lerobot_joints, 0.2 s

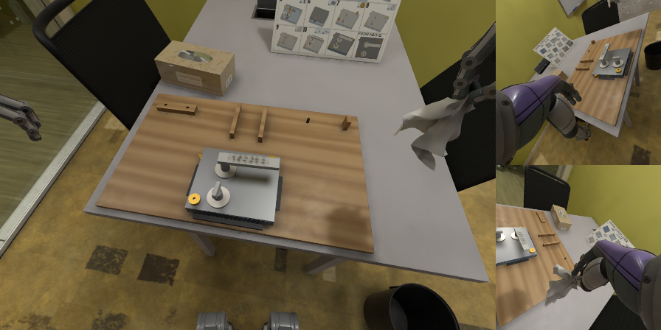R joints 90 95 -37 131 97 -69 16, 397 -292 1054, 0 0 -100, 91 42 0, 0, tips 16 44 122, 23 56 125, 5 52 123, -10 43 56. L joints 146 102 -108 112 112 -70 -41, 388 388 964, 0 0 -100, -64 76 0, 59, tips 15 -10 125, 24 -84 125, 7 -84 125, -10 -40 66. Torso joints 380. Base. Head 0 58. Camera 171 0 1244, 53 0 -85, 0 -100 0
{"right_j1.pos": 89.7, "right_j2.pos": 94.8, "right_j3.pos": -37.1, "right_j4.pos": 131.4, "right_j5.pos": 97.4, "right_j6.pos": -69.3, "right_j7.pos": 15.8, "right_grip.pos": 0, "right_thumb_x.pos": 15.9, "right_thumb_y.pos": 44.4, "right_thumb_z.pos": 122.2, "right_index_x.pos": 23.4, "right_index_y.pos": 56.2, "right_index_z.pos": 125.3, "right_middle_x.pos": 5.4, "right_middle_y.pos": 52.3, "right_middle_z.pos": 123.1, "right_ring_x.pos": -10.1, "right_ring_y.pos": 43.2, "right_ring_z.pos": 55.6, "left_j1.pos": 145.7, "left_j2.pos": 101.6, "left_j3.pos": -108.2, "left_j4.pos": 112.0, "left_j5.pos": 111.9, "left_j6.pos": -69.7, "left_j7.pos": -41.3, "left_grip.pos": 61, "left_thumb_x.pos": 14.9, "left_thumb_y.pos": -10.0, "left_thumb_z.pos": 124.5, "left_index_x.pos": 23.9, "left_index_y.pos": -83.9, "left_index_z.pos": 125.3, "left_middle_x.pos": 6.7, "left_middle_y.pos": -83.9, "left_middle_z.pos": 125.1, "left_ring_x.pos": -10.0, "left_ring_y.pos": -39.9, "left_ring_z.pos": 66.5, "t1.pos": 379.9, "forward.pos": 0.0, "left.pos": 0.0, "turn_left.pos": 0.0, "pan.pos": -0.1, "tilt.pos": 58.1}

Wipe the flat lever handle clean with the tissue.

{"right_j1.pos": 89.7, "right_j2.pos": 94.9, "right_j3.pos": -37.2, "right_j4.pos": 131.4, "right_j5.pos": 97.4, "right_j6.pos": -69.3, "right_j7.pos": 15.8, "right_grip.pos": 1, "right_thumb_x.pos": 17.2, "right_thumb_y.pos": 57.9, "right_thumb_z.pos": 116.3, "right_index_x.pos": 21.6, "right_index_y.pos": 47.3, "right_index_z.pos": 122.0, "right_middle_x.pos": 5.7, "right_middle_y.pos": 48.4, "right_middle_z.pos": 121.3, "right_ring_x.pos": -10.1, "right_ring_y.pos": 43.2, "right_ring_z.pos": 55.6, "left_j1.pos": 145.7, "left_j2.pos": 101.6, "left_j3.pos": -108.2, "left_j4.pos": 112.0, "left_j5.pos": 111.9, "left_j6.pos": -69.8, "left_j7.pos": -41.3, "left_grip.pos": 61, "left_thumb_x.pos": 15.0, "left_thumb_y.pos": -9.2, "left_thumb_z.pos": 124.5, "left_index_x.pos": 24.0, "left_index_y.pos": -84.0, "left_index_z.pos": 125.3, "left_middle_x.pos": 6.7, "left_middle_y.pos": -84.0, "left_middle_z.pos": 125.1, "left_ring_x.pos": -10.0, "left_ring_y.pos": -39.9, "left_ring_z.pos": 66.6, "t1.pos": 379.9, "forward.pos": 0.1, "left.pos": 0.1, "turn_left.pos": 0.0, "pan.pos": -0.2, "tilt.pos": 58.0}
